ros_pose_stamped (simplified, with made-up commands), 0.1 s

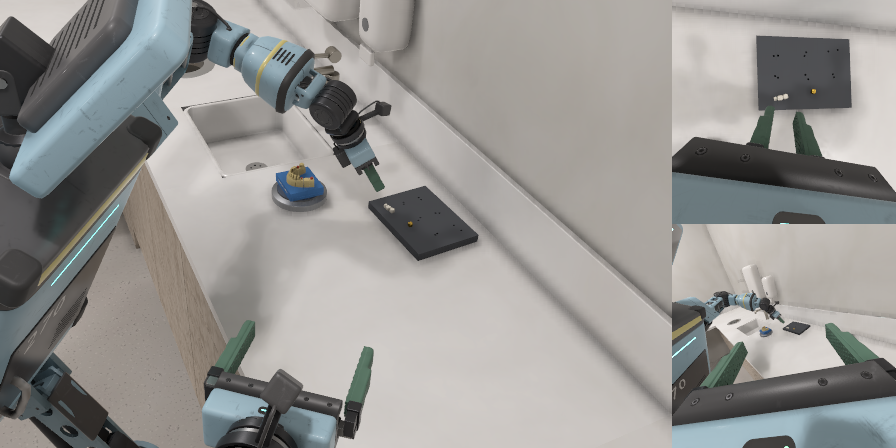R 488 -151 400, 3 100 -7, 100 -3 1, 110. L 439 605 104, 42 23 -88, 47 -88 0, 28. Base. Camera 604 -612 917, -16 78 -61, 97 23 5
right_pose: {position: {x: 0.4883, y: -0.1510, z: 0.4003}, orientation: {x: -0.523, y: -0.512, z: -0.490, w: 0.474}}
right_gripper: {position: 0.1100}
left_pose: {position: {x: 0.4387, y: 0.6046, z: 0.1038}, orientation: {x: -0.940, y: -0.234, z: -0.239, w: 0.061}}
left_gripper: {position: 0.0276}
base: {forward: 0.0000, left: 0.0000, turn_left: 0.000}

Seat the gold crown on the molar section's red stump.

right_pose: {position: {x: 0.4884, y: -0.1510, z: 0.4002}, orientation: {x: -0.523, y: -0.512, z: -0.490, w: 0.474}}
left_pose: {position: {x: 0.4882, y: 0.5954, z: 0.0952}, orientation: {x: -0.936, y: -0.249, z: -0.239, w: 0.067}}
base: {forward: 0.0001, left: -0.0001, turn_left: 0.000}
